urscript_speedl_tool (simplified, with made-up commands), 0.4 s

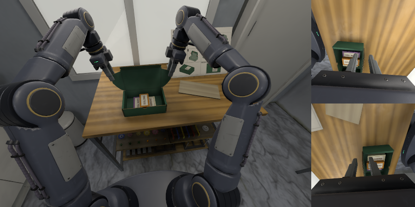R 72 320 505, -21 98 -2, 13 1 -99, 32. L -210 319 468, 20 98 4, -13 -1 99, 30. Base. Camera 486, 0 74 67, 100 0 0

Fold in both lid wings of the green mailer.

right: speedl(in_tool([0.000, 0.000, 0.000, 0.00, 0.00, 0.00]), a=5)
right: rq_move(255)
left: speedl(in_tool([0.000, 0.000, 0.001, 0.00, 0.00, 0.00]), a=5)
left: rq_move(255)
set_base([0.000, 0.000, 0.000])
